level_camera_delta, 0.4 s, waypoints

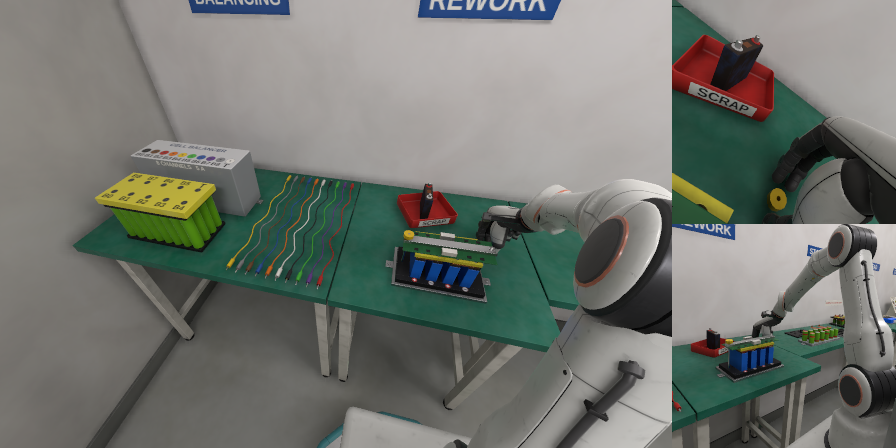R 468 603 560, 0 100 0, 23 0 97, 39, tips 21 36 177, 33 96 178, 9 97 178, -14 57 93, -30 55 85. Base. Camera 626, 0 67 74, 100 0 0

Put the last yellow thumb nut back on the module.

R500500500500500500486t500507500i500491500m500492500r500500499l500500500
